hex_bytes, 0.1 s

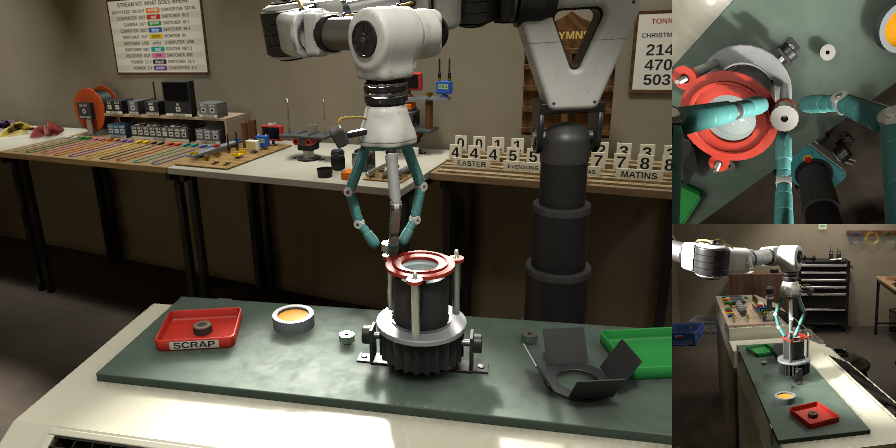R 64 326 870, 0 100 0, -7 0 100, 33, tips 0 -23 200, 20 11 199, -20 11 199. Base. Camera 1364, -2 32 95, 100 5 0

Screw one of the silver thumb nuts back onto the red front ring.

800800800800800800D818008398067CE7EC80182D7E9805800800800
